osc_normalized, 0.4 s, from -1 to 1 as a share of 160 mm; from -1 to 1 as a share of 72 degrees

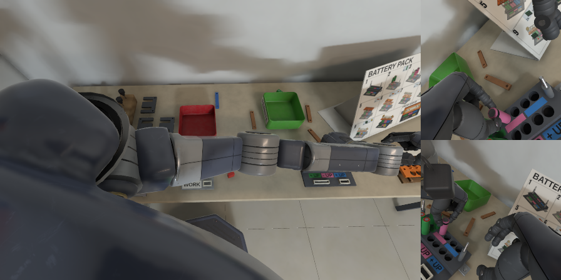R 614 -304 992, -8 33 -94, 55 80 23, 40, tips 15 19 125, 24 74 126, 6 74 125, -10 40 66, -21 39 60. L 564 -165 922, 0 0 -100, -89 -46 0, 5, tips 15 -32 124, 16 -60 126, 7 -45 63, -10 -43 56, -22 -42 51. Base. Head 34 60. Camera 90 34 1526, 41 27 -87, 55 -83 0

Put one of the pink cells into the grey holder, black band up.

[0.000, 0.000, 0.000, 0.000, 0.000, 0.000, 0.18, 0.000, 0.000, 0.000, 0.000, 0.000, 0.000, 0.000, 0.000, 0.000, 0.000, 0.000, 0.000, 0.000, 0.000, 0.000, -0.003, -0.002, -0.024, 0.000, 0.000, 0.000, 1.00, 0.012, 0.000, -0.001, 0.000, 0.000, 0.000, 0.000, 0.000, 0.000, 0.000, 0.000, 0.000, 0.000, 0.000, 0.000, 0.000, 0.000, 0.000, 0.000, 0.000]
